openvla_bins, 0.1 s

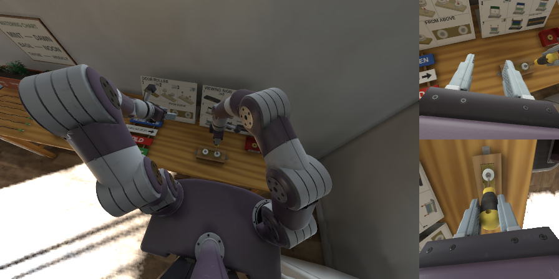R 44 0 766, -1 52 85, -12 85 -52, 31. L -195 -124 669, 39 -8 92, 81 51 -30, 50. Base. Camera 884, 0 -52 -86

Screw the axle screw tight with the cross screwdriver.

128 128 128 128 107 93 58 128 128 128 128 128 128 136 128 128 128
